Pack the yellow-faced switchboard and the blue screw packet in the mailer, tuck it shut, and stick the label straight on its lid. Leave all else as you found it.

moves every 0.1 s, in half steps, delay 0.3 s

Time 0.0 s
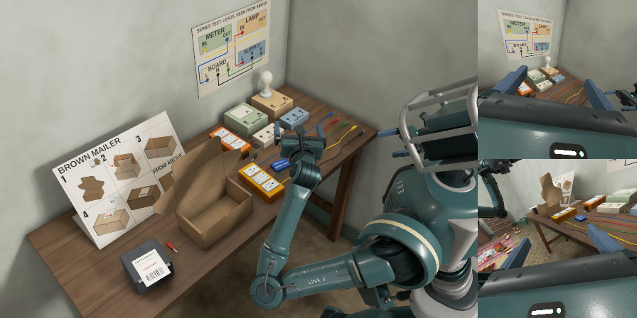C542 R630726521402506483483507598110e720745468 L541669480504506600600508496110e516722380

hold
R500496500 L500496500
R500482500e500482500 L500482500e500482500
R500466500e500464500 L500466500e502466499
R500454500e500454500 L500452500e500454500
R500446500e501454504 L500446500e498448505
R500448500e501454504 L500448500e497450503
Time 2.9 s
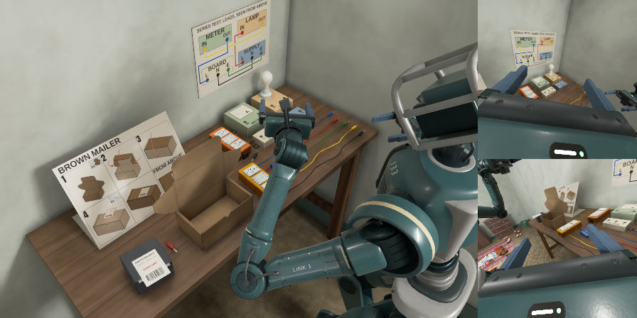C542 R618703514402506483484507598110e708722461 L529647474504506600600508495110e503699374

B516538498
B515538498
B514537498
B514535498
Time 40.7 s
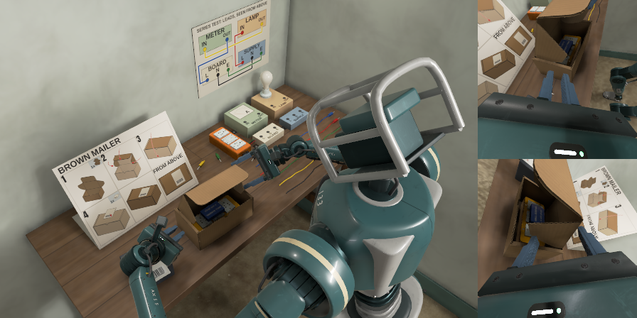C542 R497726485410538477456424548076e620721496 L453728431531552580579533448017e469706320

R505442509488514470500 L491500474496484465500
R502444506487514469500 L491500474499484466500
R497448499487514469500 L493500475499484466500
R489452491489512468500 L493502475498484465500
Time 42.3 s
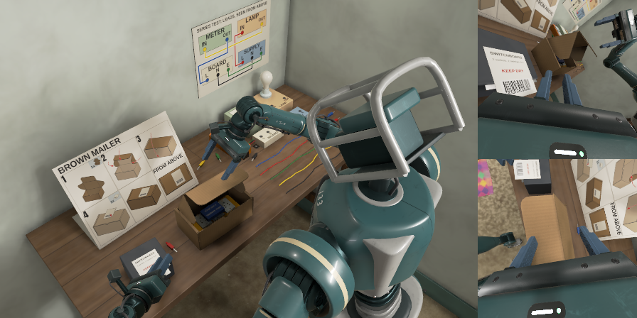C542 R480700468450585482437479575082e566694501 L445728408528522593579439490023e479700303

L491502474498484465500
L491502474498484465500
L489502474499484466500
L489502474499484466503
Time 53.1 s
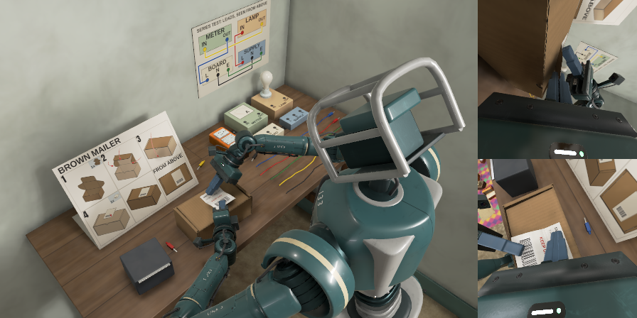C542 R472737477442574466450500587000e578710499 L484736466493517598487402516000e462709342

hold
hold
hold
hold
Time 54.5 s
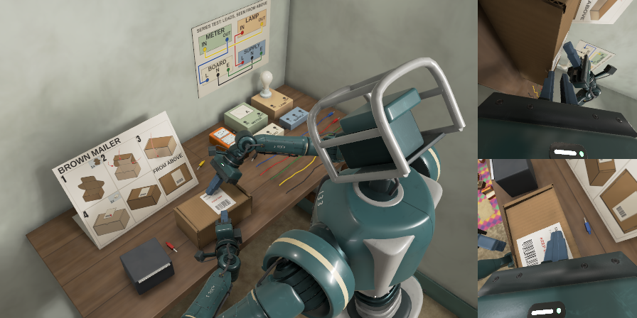C542 R472737477442574467450500587000e578710499 L486737453493516598489402515013e464706331

L507532514
L498520513
L496510508500500500500
L497504503
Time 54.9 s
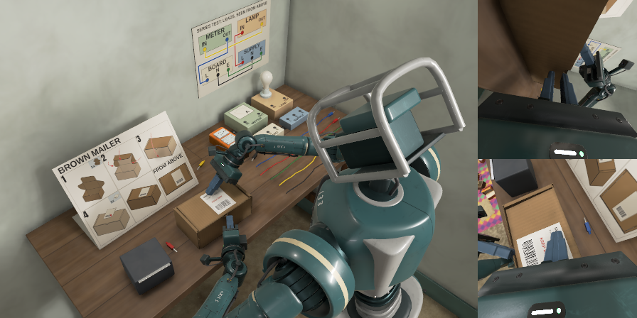C542 R472737477442574467450500587000e578710499 L490746456492514599498401514013e468714334

hold
hold
R505508496
R512510487
R519510476
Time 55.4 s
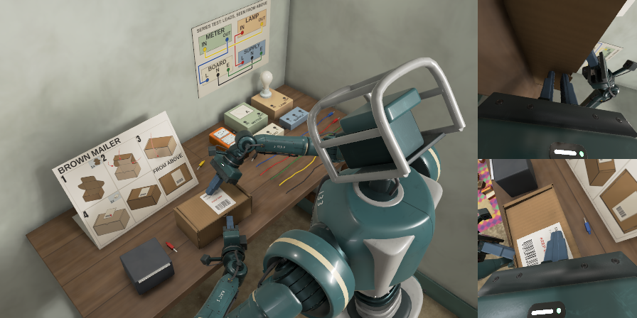C542 R472737477441574467450500587000e578710499 L489748457492514599498401514013e469716335

R524510471
R524508471
R522508471
R521508474
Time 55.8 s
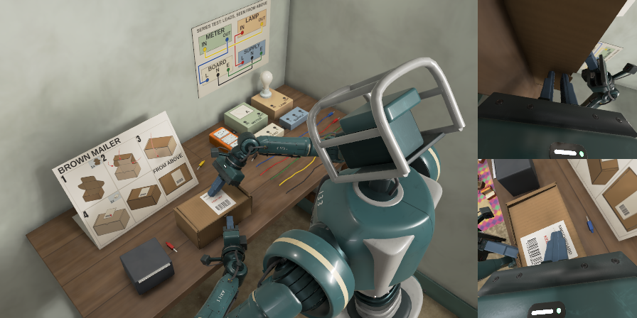C542 R474737475441574467451499587000e580711499 L489748457492514599498401514013e469716335

R522508471
R524508471
R524508471
R521506474
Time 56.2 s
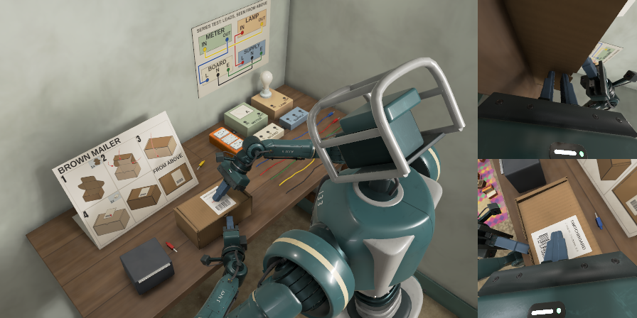C542 R478738470441574467451499587000e583713499 L489748457492514599498401514013e469716335

R521506474
R516506480
R509506489
hold
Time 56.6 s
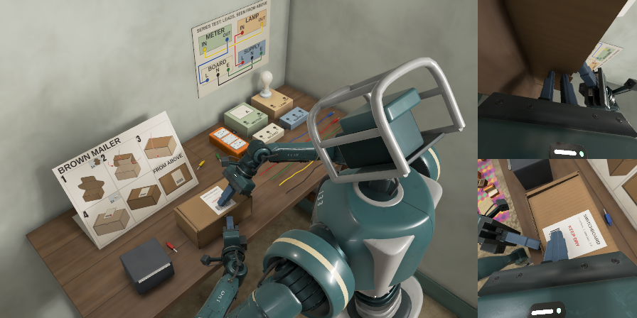C542 R483738465442574467450499587000e586714499 L489748457492514599498401514013e469716335

hold
hold
R504480501 L501500478500500500511
R511456507499502498530 L499498454500500500531
R531438529499510503500 L487486432e494460441
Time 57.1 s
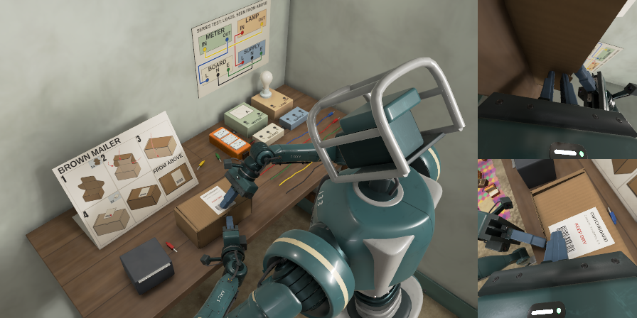C542 R484738463441574467450499587000e587715499 L489748457492514599498401514013e469716335

R555442549498516505540 L474470426500500500538
R567448559498518505540 L461458431
R567454559497518503540 L456456439500500500528
R554464547499514503540 L463466454
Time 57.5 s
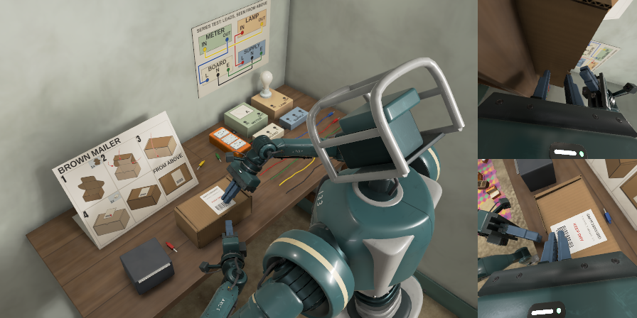C542 R487731465440574468453500588009e590712502 L488747448491514599498401514033e469712328

R536476532498508501534 L474476469
R518488515498504501500 L487488486
R506496506 L494496496
hold
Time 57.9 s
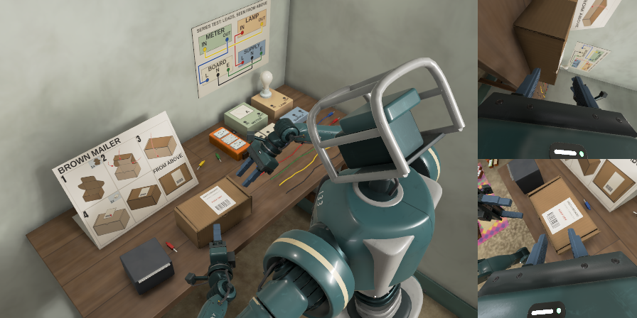C542 R501721477435571475464500593045e606707507 L480738435491514599499401514069e468698314

L500500500
hold
hold
hold
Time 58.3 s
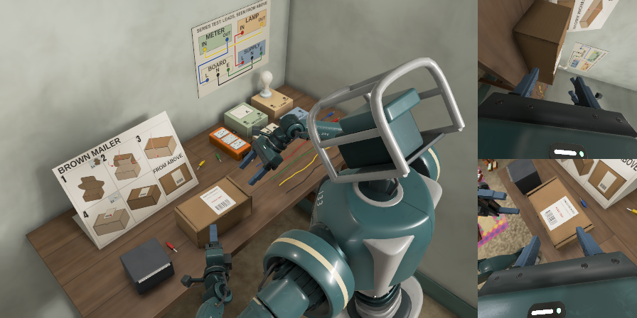C542 R503719479434571476466501594070e609706507 L478737433492514599498401514070e468696312

hold
hold
hold
hold
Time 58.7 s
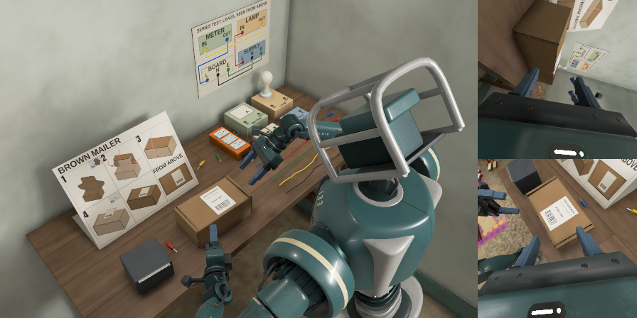C542 R503719479434571476466501594070e609706507 L478737433491514599499401514070e468696312

hold
hold
hold
hold
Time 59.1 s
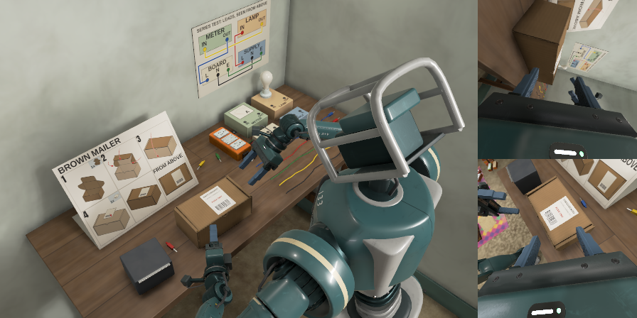C542 R503719479434571476466501594070e609706507 L478737433491514599499401514070e468696312

done
